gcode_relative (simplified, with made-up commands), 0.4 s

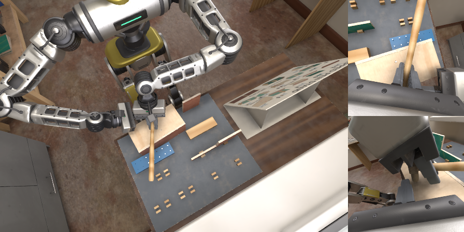R 333 -92 111, 15 90 -42, 99 -17 0, 0. L 395 -99 126, 35 -19 -92, -45 -89 1, 12. Base. Camera 638 -89 806, -33 11 -94, 47 88 -6

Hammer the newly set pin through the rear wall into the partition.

T1 G91 G1 X0.7 Y0.1 Z3.2 A0.4 B-0.3 C0.0 S0.4
T2 G91 G1 X0.8 Y-1.2 Z-7.5 A-0.3 B0.4 C0.1 S0.0
